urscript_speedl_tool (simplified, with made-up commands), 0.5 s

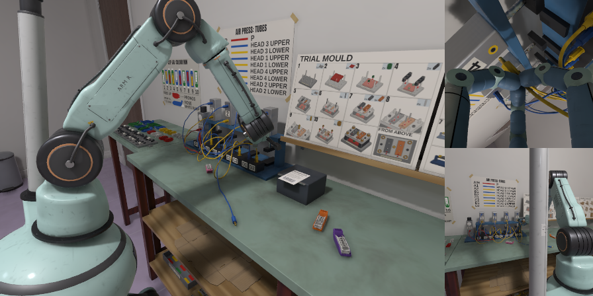R 130 275 936, 12 36 92, -94 35 -1, 1, tips 0 -6 130, 8 4 133, -9 4 133. Base. Camera 438, -1 34 94, 100 2 0

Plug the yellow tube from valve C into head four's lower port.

speedl(in_tool([0.002, -0.007, 0.007, 0.00, 0.01, 0.01]), a=5)
rq_move(255)
set_thumb([0.000, 0.000, 0.000])
set_index([0.000, 0.000, 0.000])
set_middle([0.000, 0.000, 0.000])
set_base([0.000, 0.000, 0.000])
